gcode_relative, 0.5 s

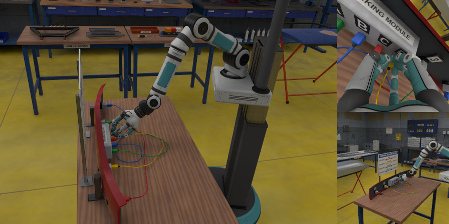R 652 372 80, 73 24 -65, 13 -97 -21, 13, tips 0 -14 144, 10 -4 143, 7 10 142, -6 18 145, -13 -10 145. Base. Camera 345 1569 910, 3 -87 -50, -99 -8 7

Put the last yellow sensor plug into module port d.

G91 G1 X4.3 Y1.2 Z-0.1 A0.0 B0.0 C0.0 S0.0
